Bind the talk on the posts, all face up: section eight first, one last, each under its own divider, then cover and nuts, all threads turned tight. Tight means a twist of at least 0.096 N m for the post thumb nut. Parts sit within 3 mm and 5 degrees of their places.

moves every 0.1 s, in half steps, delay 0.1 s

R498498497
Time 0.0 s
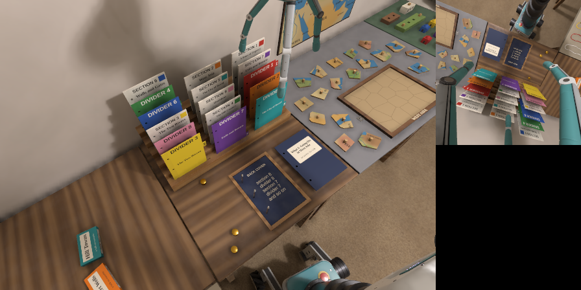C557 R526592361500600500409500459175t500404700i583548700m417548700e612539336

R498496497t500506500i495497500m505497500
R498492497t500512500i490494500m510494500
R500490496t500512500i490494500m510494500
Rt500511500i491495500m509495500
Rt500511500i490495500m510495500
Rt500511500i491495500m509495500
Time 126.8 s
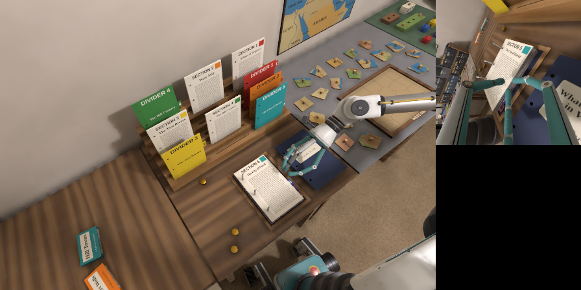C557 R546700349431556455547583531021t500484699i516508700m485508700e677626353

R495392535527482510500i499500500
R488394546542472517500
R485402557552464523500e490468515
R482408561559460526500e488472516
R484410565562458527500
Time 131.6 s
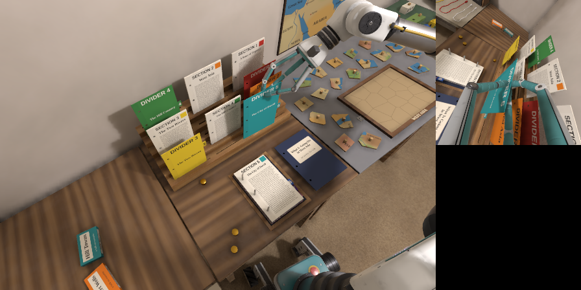C557 R524641383426563476460487590000t500494698i504503699m496503699e660613366

R501546370e530514480
R508544403496498498500
R508542438
R503538468
R501536486498500501500t500515494i482489491m518489491
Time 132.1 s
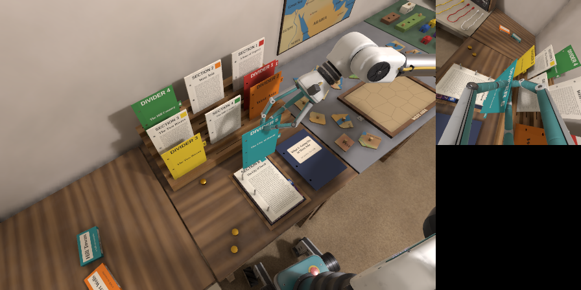C557 R523650359427564475459489591000t500494698i504503699m496503699e665615363

Rt500505498i494496497m506496497
R500512496t500499500i501500500m499500500
Rt500499500i501500500m499500500
Rt500499500i501501500m499501500
hold
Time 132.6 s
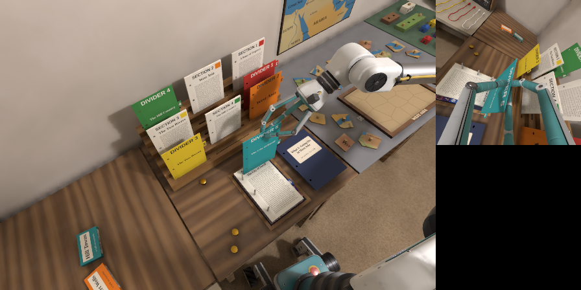C557 R523655357427563474459490591002t500491699i505504699m494504699e666618362

R499500498
R500508500496498505500
R503520501492498514500
R508542502484496528500
R512564505477496541500
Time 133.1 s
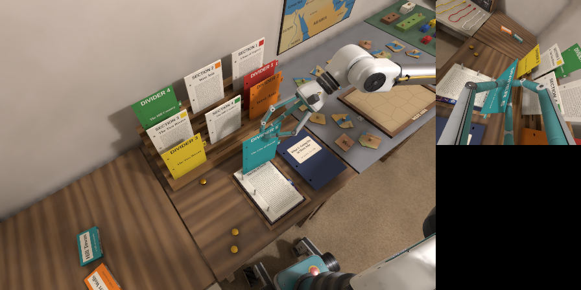C557 R523656358426561472459491591004t500491699i506505700m494505699e667619361

R515580505472494551500
R514588508468496556500
R512588509468496556500
R510582506469496555500
R506564503476496546500e475622452
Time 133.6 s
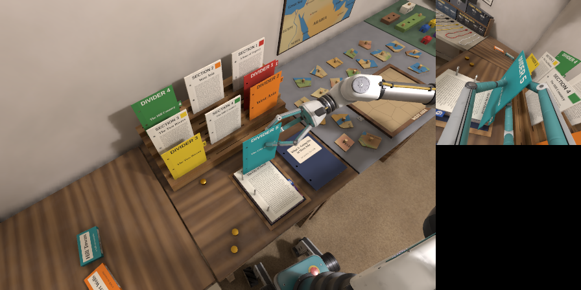C557 R525670358412526460458495591004t500491699i506505700m494505699e672637352

R505544501483498535500t500501501i498497500m501498500e474598459
R503524498t500503501i496496500m503497500e482560473
R501510497t500499500
Rt500504498i496497498m504497498
Rt500512495i486491493m513492494
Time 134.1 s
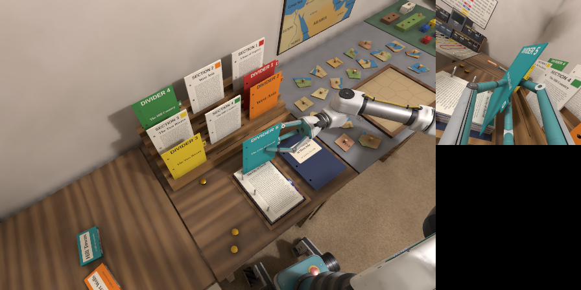C557 R526678359409501457457496590002t500491700i505504701m495503700e668655345

Rt500520492i477487487m522488488
Rt500521491i474485486m524486487
Ri475485486
R501498497
R501490495495500496500
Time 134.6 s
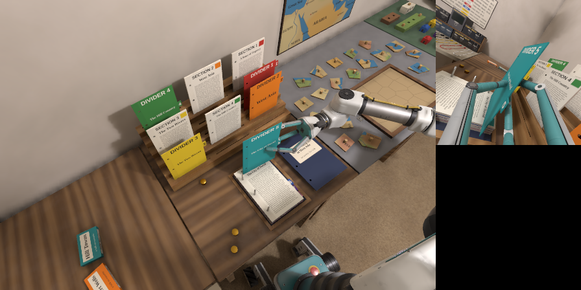C557 R526678359409501457458496590000t500493698i504503699m496503699e668655345

R502484492488500491500e510496497
R507486484472502479500e518488494
R512496477456504468500
R516504472443504457500
R517510469438506453500
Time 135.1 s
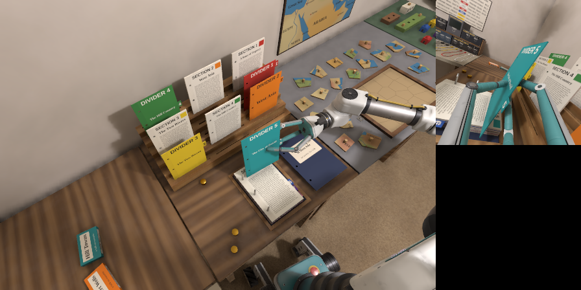C557 R527677358409503458458508590000t500494698i504503699m496503699e671653345

R514510469435506452500
R514510469434506450500
R517508469434506450500
R515506470434504450500e510450517
R517504469434504450500
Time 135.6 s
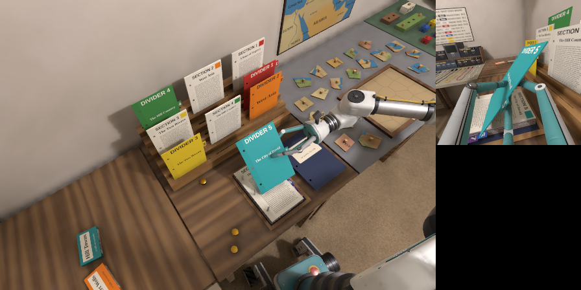C557 R531680352411516457476563574000t500494698i504503699m496503699e675643347

R515502470434506450500
R515502470433506449500
R512504470436506449500
R496506465444504456500
R480510461455502466500
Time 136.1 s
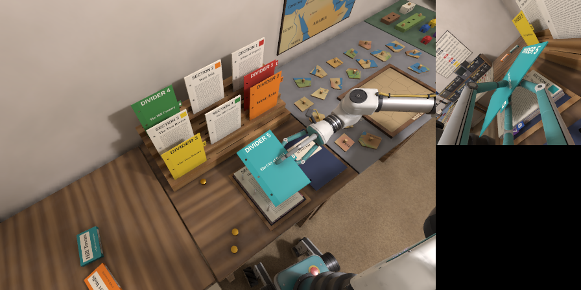C557 R534682345417525451507593535000t500494698i504503699m496503699e676635350

R473516465472502479500
R476522475
R485516486
R492508491499500498500
hold
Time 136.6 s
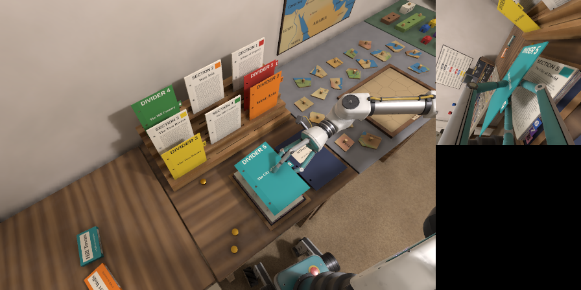C557 R531686339420527446522596515000t500494698i504503699m496503699e671636353

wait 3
R499498498
hold
hold
R499504498503500501500
R500512500504500502500
R502518499504498502500
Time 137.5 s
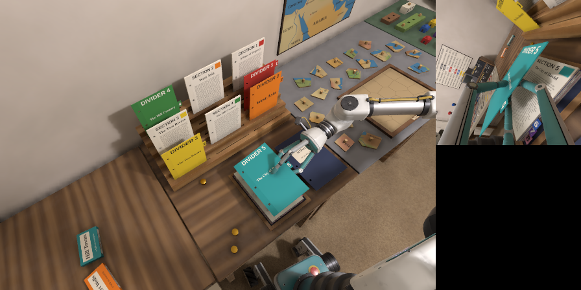C557 R531687339420527446522596516000t500494698i504503699m496503699e671636353

R502520499504498502500
R499518498
R498514497503500501500
R496512498
R497512495e497502502
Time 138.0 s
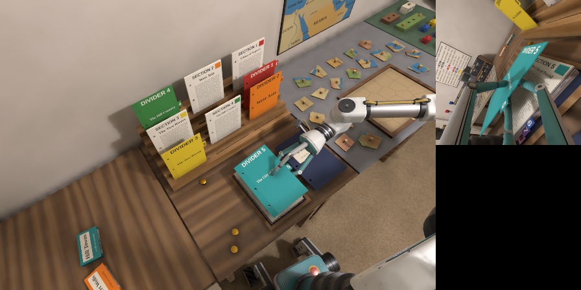C557 R531690339420527446521596518000t500494698i504503699m496503699e670638353

R498516497
R499516498
R499512498
hold
hold
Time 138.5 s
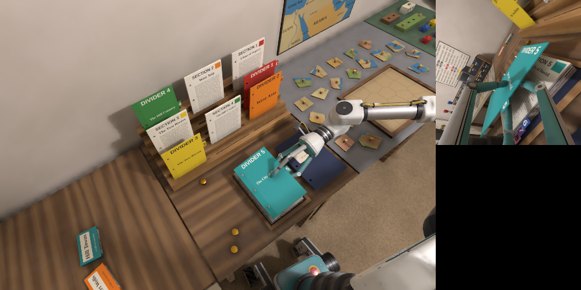C557 R531694339420527446521596518000t500494698i504503699m496503699e670639353

hold
hold
R498504497503500494500
R498512497507500489500
R496516498512500484500
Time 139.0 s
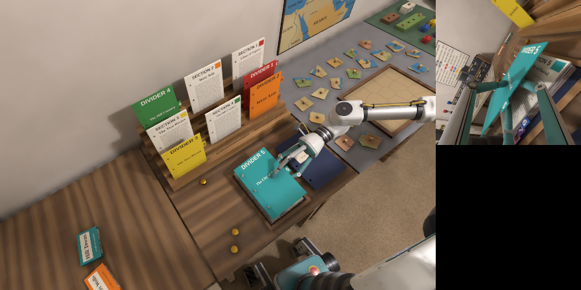C557 R531695339421529447522596519000t500494698i504503699m496503699e669639353

R496518498512502484500t500514494i481488490m518489491
R498512497509502488500t500505498i493496497m506496497
R498506497t500499500i501500500m499500500
Rt500499500i501501500m499501500
Rt500499500i501501500m499501500
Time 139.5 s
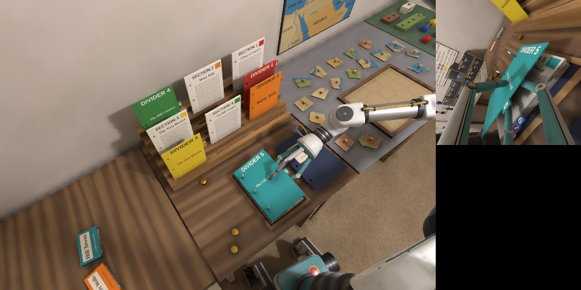C557 R530698339423538449530592524001t500492698i505504699m495504699e669636355

Rt500498500i502501500m499501500
Rt500495500i506502500m495502500
Rt500495501i507503500m495502500
Rt500497501i505502500m495502500
hold
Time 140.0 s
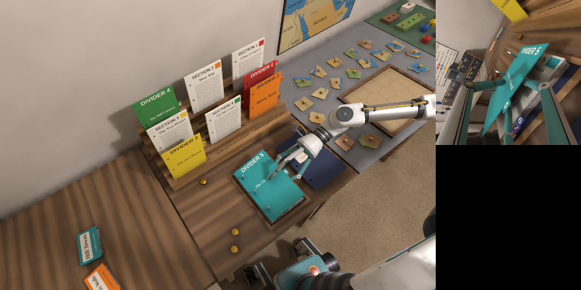C557 R530698339423539449530592524014t500486699i512508700m490507699e669636355

Ri500499500
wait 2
R512498505503500494500t500498500i502500500m498501500
R523500512505500488500
R538502522509502483500
R545504525510502481500
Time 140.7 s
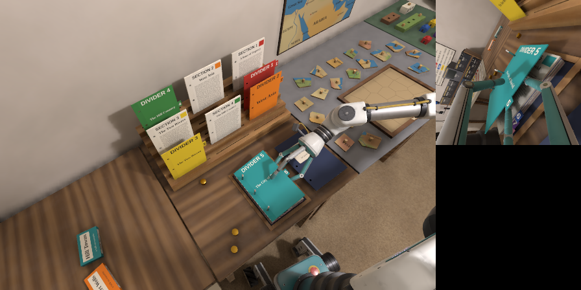C557 R532699340424541450533591525019t500484700i514508700m486508699e669634355

R550504526510502478500
R551500528510502478500
R553488532508502482500
R551468533e533460485
R533432529506500494500
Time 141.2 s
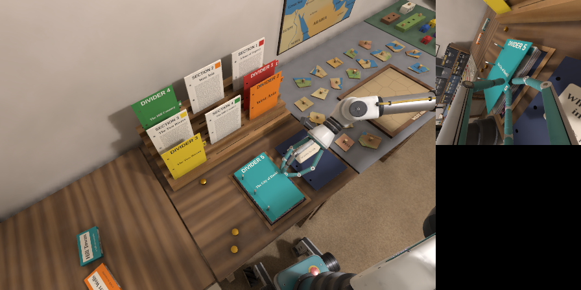C557 R544700347431556454547583531020t500484700i514508700m486509699e675627354

R509402523510494501500
R478386522527484510500
R455390526542472517500
R442398531555462523500
R436404533562458527500
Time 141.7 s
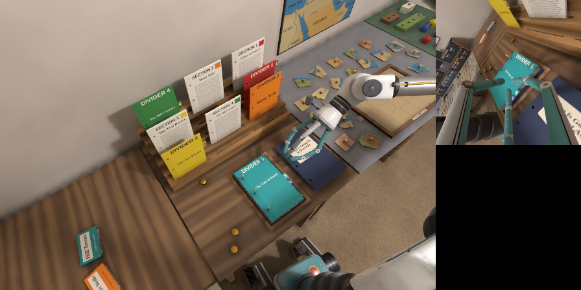C557 R543681354432560458539578548020t500484700i514508700m486509699e677619354

R437406534564458527500e461478532
R437408534565458529500
R437408534565458529500
R435410535565456529500
R432410537564456527500
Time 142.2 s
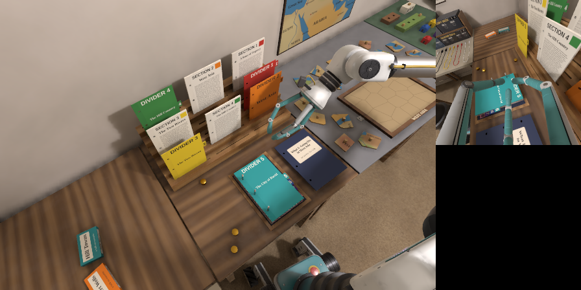C557 R531664361432564465508555583020t500484700i514508700m486509699e668615361

R424416544564458527500
R407430559560460528500e421490539
R391446570556464525500
R377464583549470520500
R377480583541474518500
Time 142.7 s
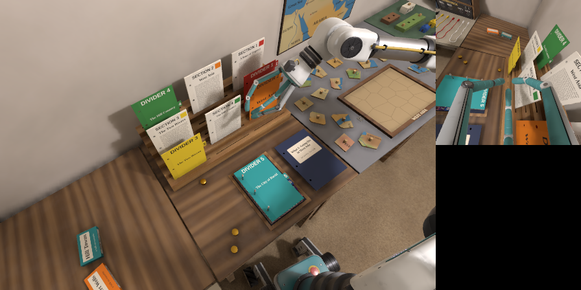C557 R511647375428564473470507595020t500484700i514508700m486509699e653612369

R398488568531480514500
R427492549522486510500
R459494526
R481496511506498503500
hold
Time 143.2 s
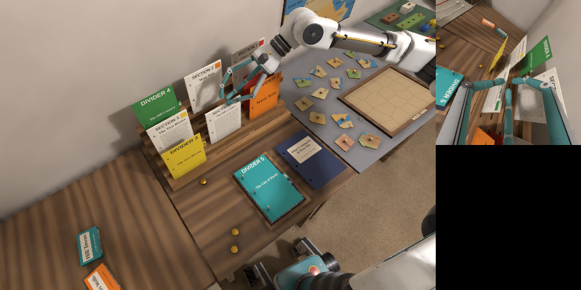C557 R494645387427563475459488590020t500484700i514508700m486509699e633614374

hold
hold
R498512497
R495526496e502508499
R494538497
R494540497
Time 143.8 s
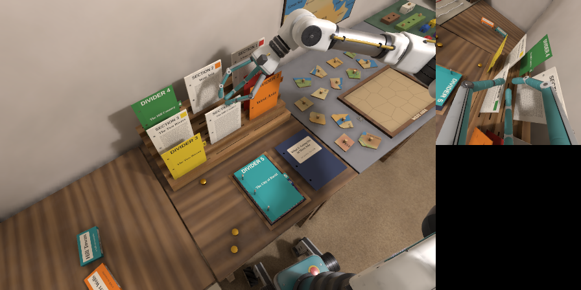C557 R493647387426563476459487590020t500484700i514508700m486509699e633615374

R496536498
R498530497t500503500i497498500m502499500
R498518497t500505500i495497500m504497500
R498508497t500505500i495497500
Rt500505500i495497500m504498500
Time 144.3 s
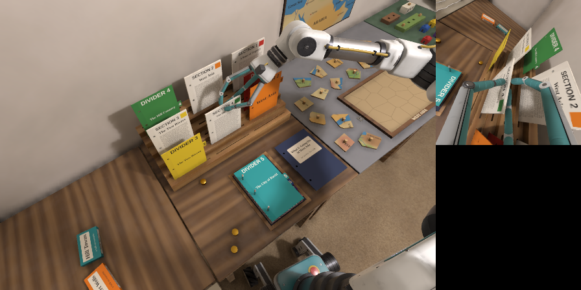C557 R493654387426563476459487590015t500487700i512506700m488507699e633618374

Rt500505500i495497500m504498500
Rt500500499i494497499m504498500
Rt500499499i494496499m504497500
Rm504497500
Rm504497500
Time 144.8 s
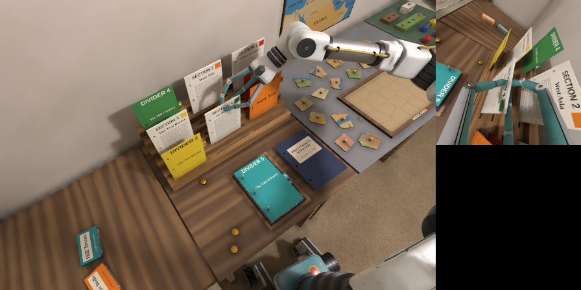C557 R493655387426563476459487590005t500488699i505504700m493505700e633618374

Rt500506498i492495496m507496497
Rt500516494i480488489m519489490
Rt500525489i468482481m530483482
R499494498t500527489i466480480m532482481
R499478498t500525489
R498454497i467480480
R500418496
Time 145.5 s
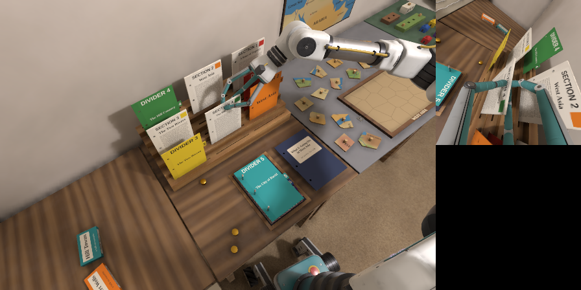C557 R493653388426563476459487590000t500491698i503503699m496503699e632618374

R506392490e502450503
R530404469
R560438444
R587488422
R598520411
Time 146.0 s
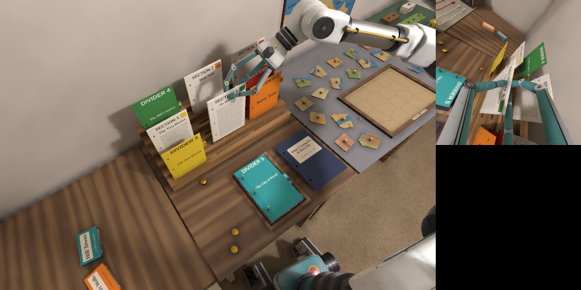C557 R498637382426563476459487590000t500491698i503503699m496503699e636610374

R598542406499500498500e618516460
R590550404496500498500e607514457
R579550408
R566548415495498496500
R547544438496498498500
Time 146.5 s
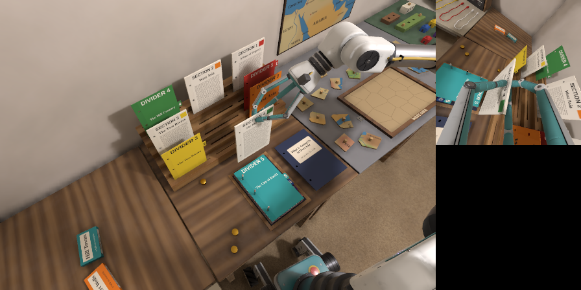C557 R518646364426563476460488591000t500491698i503503699m496503699e659612366

R526538462
R511534482
R502530492499500498500t500519493i475485486m524486487
R500520496t500506498i491495496m509495496
R498510497t500499500i501500500m499500500
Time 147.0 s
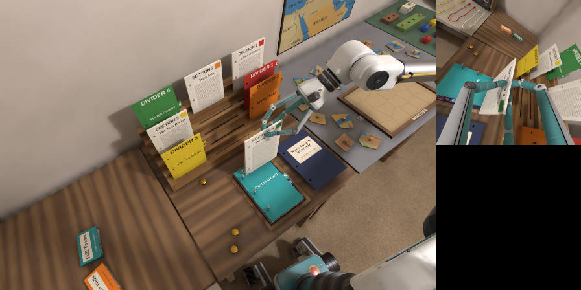C557 R523654357427563474459490591000t500491698i503503699m496503699e666615362

Rt500499500i501500500m499500500
Rt500499500i501500500m499500500
hold
R498500497
R501508497497500506500
R503520498493500516500t500501499i500500499
R507544500485500530500
